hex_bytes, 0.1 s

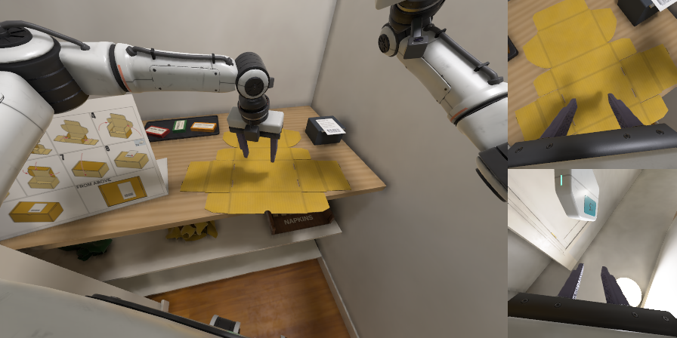R 182 -140 276, -41 -72 -55, 91 -34 -24, 43. L 18 349 409, 9 96 26, 96 -2 -28, 76. Base. Head 13 45. Camera 1295, 0 71 71, 100 0 0

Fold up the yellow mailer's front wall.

87079686588D886801E7A8307E77BF7BB80B8CEAFA800800800800800
